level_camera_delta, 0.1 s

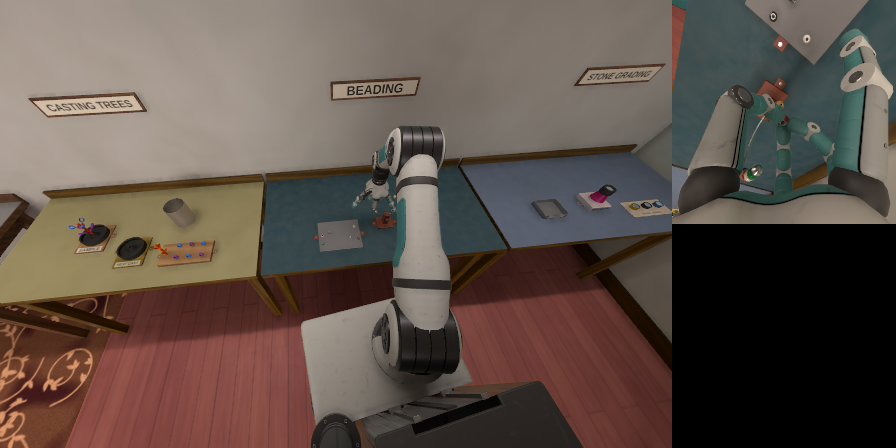R 175 840 709, -1 100 0, 19 0 98, 8, tips 0 -12 131, 89 -29 145, 7 10 132, -8 10 132, -95 -31 143. Camera 1799, 0 81 58, 100 0 0

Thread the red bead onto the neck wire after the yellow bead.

R513503507500500500492t500506495i500500500m497495496r504496497l500500500
